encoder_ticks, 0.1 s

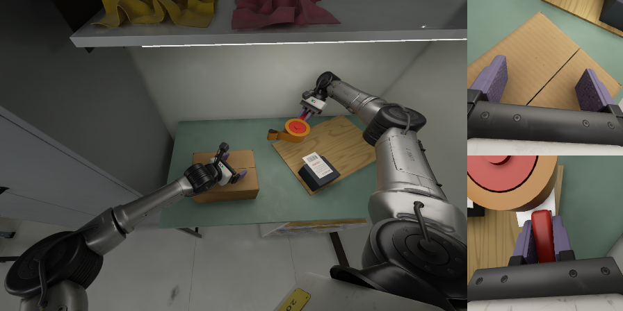R joints 61 72 -71 48 -61 96 -118, 438 -649 149, -5 56 -83, 100 3 -4, 22. L joints 76 5 -103 91 -110 20 7, 443 -225 148, 4 -84 -54, -100 -5 0, 94. Torso joints 382. Base. Camera 214 -43 697, 41 -33 -85, -62 -78 0
2746,2867,1241,2595,1350,3140,706,22,2914,2102,881,3085,792,2275,2126,94,382,0,0,2048

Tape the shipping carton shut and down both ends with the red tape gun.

2772,2848,1231,2661,1325,3140,885,0,2909,2102,877,3082,789,2275,2124,94,382,0,0,2048
